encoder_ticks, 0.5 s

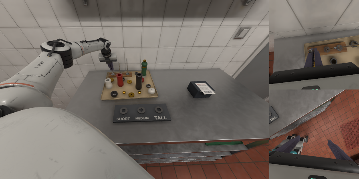R joints -21 126 41 98 -55 98 -150, 396 -351 324, 0 0 -100, 0 -100 0, 128. L joints 95 55 -111 42 93 -60 -151, 605 640 82, 30 25 -92, 64 -77 0, 5. Torso joints 389. Base. Head 36 43. Camera 137 49 504, 59 43 -68, 59 -81 0
1810,3478,2514,3167,1427,3168,343,128,3124,2669,791,2524,3111,1361,328,5,389,0,0,2048,2456,2538

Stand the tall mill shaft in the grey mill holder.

1811,3477,2514,3168,1427,3168,343,128,3156,2676,796,2535,3097,1329,328,0,389,0,0,2048,2455,2538
